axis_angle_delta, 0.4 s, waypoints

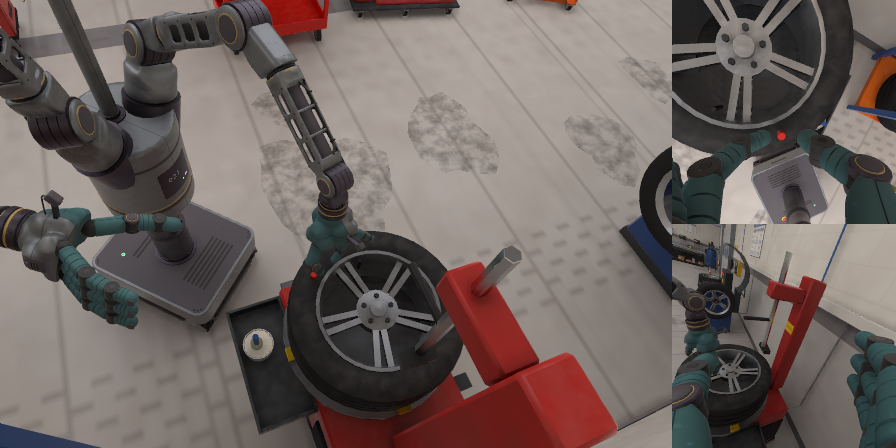R 544 -479 824, 96 24 -16, 28 -91 30, 202, tips 0 -119 232, 37 116 235, 0 116 235, -37 116 235. L 819 -116 400, 11 -18 -98, -35 -93 13, 39, tips 0 35 232, 37 -164 207, 0 -32 235, -37 -165 206. Camera 976 -725 1685, -13 50 -86, 91 40 10

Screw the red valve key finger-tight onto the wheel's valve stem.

right position: 0.0 0.0 0.0; rotation: -0.04 -0.13 0.99 0.1
left position: -3.6 -0.5 -8.9; rotation: 0.47 0.37 0.80 19.0; gripper: 4.0; thumb: 0.0 0.0 0.0; index: 0.0 0.0 0.0; middle: 0.0 0.0 0.0; ring: 0.0 0.0 0.0
